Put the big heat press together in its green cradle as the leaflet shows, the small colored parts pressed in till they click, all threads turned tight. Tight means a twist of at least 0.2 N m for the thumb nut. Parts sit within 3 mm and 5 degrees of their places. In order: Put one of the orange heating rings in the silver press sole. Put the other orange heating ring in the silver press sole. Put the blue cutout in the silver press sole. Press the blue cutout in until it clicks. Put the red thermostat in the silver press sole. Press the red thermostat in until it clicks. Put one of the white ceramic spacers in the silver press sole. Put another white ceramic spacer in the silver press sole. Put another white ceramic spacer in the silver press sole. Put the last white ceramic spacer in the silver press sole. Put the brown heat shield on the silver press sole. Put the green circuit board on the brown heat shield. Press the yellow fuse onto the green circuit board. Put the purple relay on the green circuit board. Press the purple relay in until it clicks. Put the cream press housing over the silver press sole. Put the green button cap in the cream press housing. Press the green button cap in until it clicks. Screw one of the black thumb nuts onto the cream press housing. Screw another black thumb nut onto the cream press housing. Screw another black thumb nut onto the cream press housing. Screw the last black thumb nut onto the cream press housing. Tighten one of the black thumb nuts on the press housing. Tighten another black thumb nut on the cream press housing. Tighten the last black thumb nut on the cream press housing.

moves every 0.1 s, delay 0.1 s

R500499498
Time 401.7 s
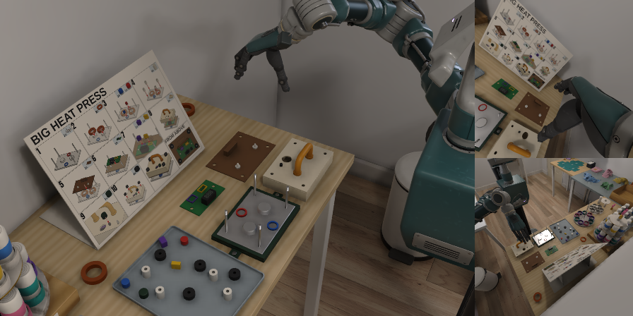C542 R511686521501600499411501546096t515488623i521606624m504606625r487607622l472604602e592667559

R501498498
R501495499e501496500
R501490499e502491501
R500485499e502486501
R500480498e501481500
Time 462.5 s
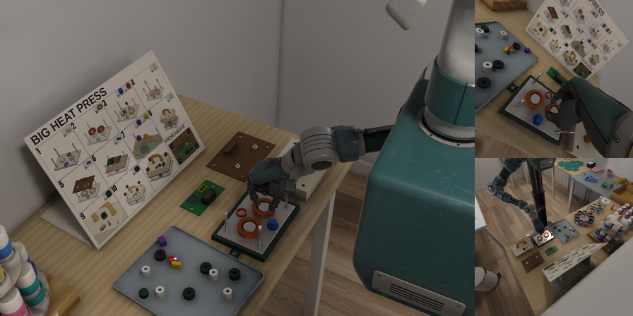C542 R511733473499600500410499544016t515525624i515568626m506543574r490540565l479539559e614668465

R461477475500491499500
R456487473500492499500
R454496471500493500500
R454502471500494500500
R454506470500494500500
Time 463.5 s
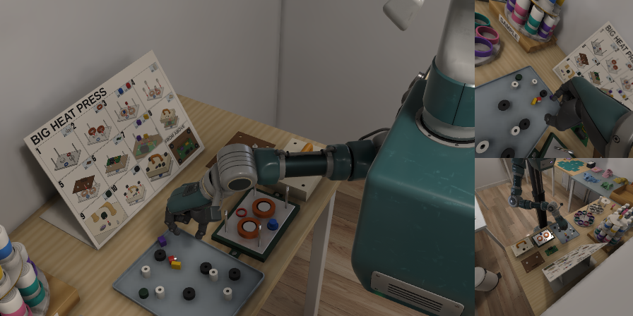C542 R468736447501600500402501522019t515523624i515571626m506543574r490540566l478539560e573688457

R487522491
R495518495
R498512497
R500506499501500500500
hold
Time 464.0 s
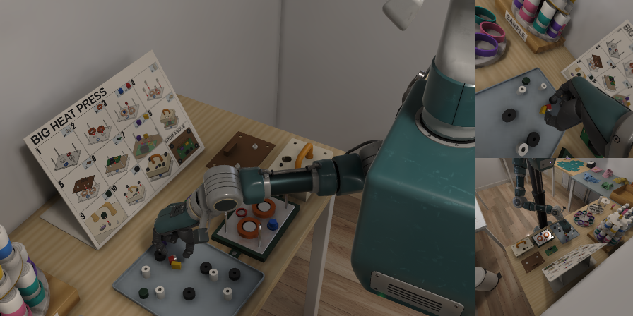C542 R464744445500600500402500520019t515523624i515571626m506543574r490540566l478539560e570690453

hold
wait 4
R500500499500498500500t500503500i500498500
R500500500500495500500t501507499i501493499m500500499r500500499l501500499
R499501502500490500500t500502500i500498500m500501500r499500500l501500500
R499503502500486500500t500506499i500494499m500500499r500500499l500500499
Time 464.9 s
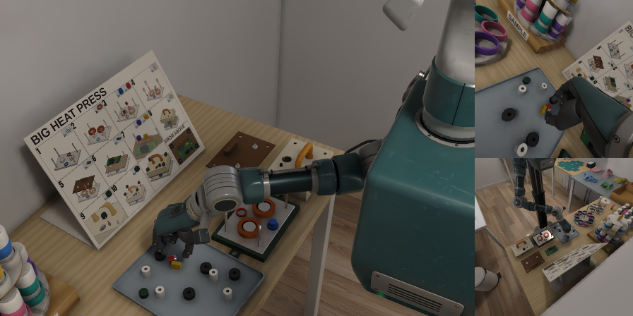C542 R464744445500600500401500516013t515527624i516567625m506543574r490540566l479539559e569689456

R498504503500483500500t500499500i499501500m500500501r500500501l500500501
R498503503500481500500
R498503503500480500500
R498504503500480500500
R498504503500480500500
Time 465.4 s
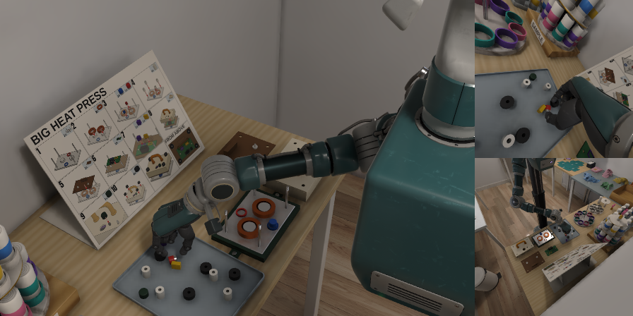C542 R463746447500600500401500484013t515527624i515567625m506543575r490540567l479539560e565681465

R499504502500481500500r500500499
R499507502500486500500
R499511501500491500500
R499514500500495500500
R500514499
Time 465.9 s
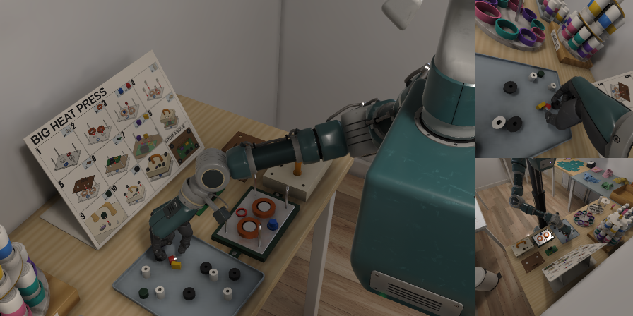C542 R462750449500600500408500460014t515527624i515567625m506543575r490540566l479539560e561679467

R501509499
hold
R501500499
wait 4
Rt500504500i500496500
R499500498
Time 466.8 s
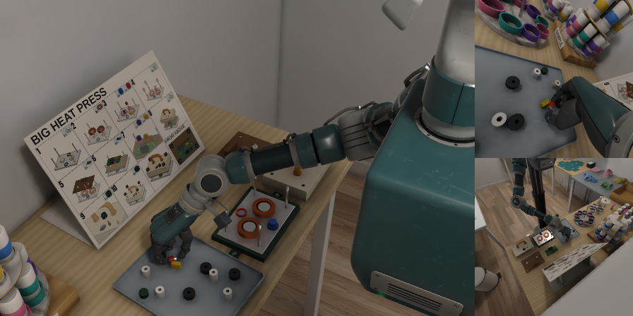C542 R462754449500600500409500459014t515527624i515567625m506543575r490540566l479539560e560679466

Ri500496500
Rt500503500i500496500
Rt500503500i501496500
Ri501495500
Rt500501500i500498500
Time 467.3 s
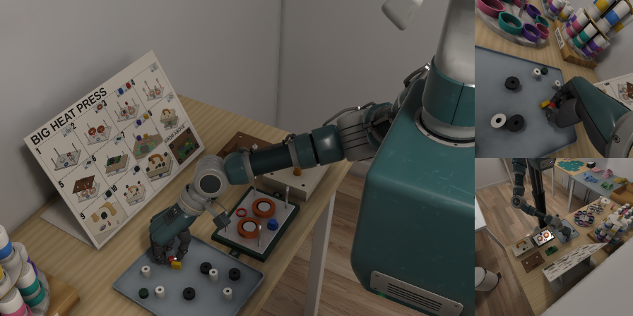C542 R462754449500600500409500459006t515531624i516561626m506543575r490540566l479539560e560679466

R501498500t500505499i500494498m500500498r500500499l500500498
R500496501500498500500t501510497i501490496m500500497r500500497
R500493503500496500500t501512496i502489496m500500497l501500497
R505492506501493500500t501514496i502489496m500500497r500500497
R512493509501490500500t501513496m500500497r500500497l501501497
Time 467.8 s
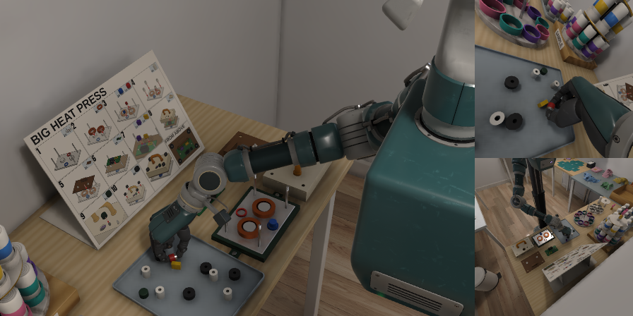C542 R462753450500600500410500457004t515532624i516559625m506544572r490540564l479539558e560679467

R518495510500488500500m500500497r500500497
R521498511500488500500m500500497r500500497l500500498
R516502507500491500500m500500497r500500497l500500498
R510505504500495500500
R504507500m500500497r500501498l500501498
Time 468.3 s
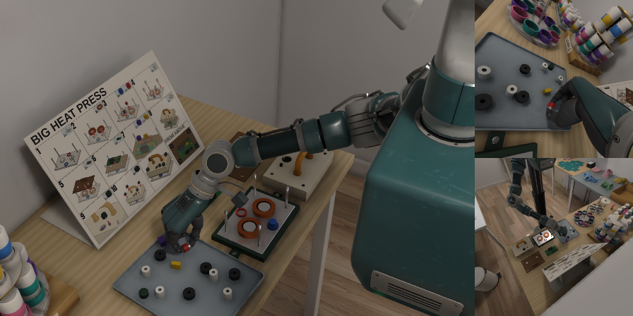C542 R470751455499600500420500440004t515533624i516560625m507544567r490540559l479540554e564675471

R501507499500499499500
R500505499m500500497r500501498l500501498
hold
hold
Rt502512496m500501499r499502499l500501499
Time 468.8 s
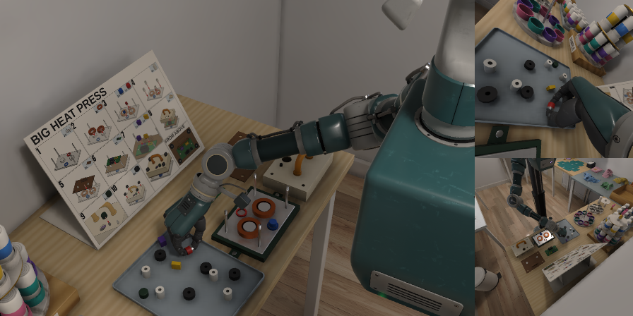C542 R470754456500600500421500439004t515533624i516560625m507544564r490541556l478541551e563676470

hold
hold
Rt501506498i501494498
R500498498t499500500i500499500m500499500r501499500l500499500
Rt500499500i500501500
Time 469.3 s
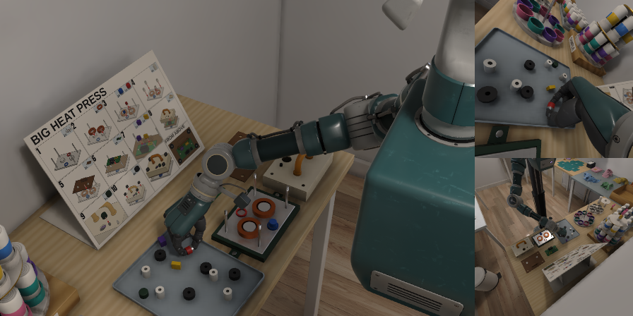C542 R470754455500600500420500439006t515532624i516560625m507545563r490543556l478542551e563676470

Rt500499500i500502500r500499500
R501498499501502500500t500498500i500502500
R501496499503505500500t500497500i500503500
R501492498505509500500t500494500i499507500m500500502r500498502l501499503
R501489497507512499500m500499507r500499506
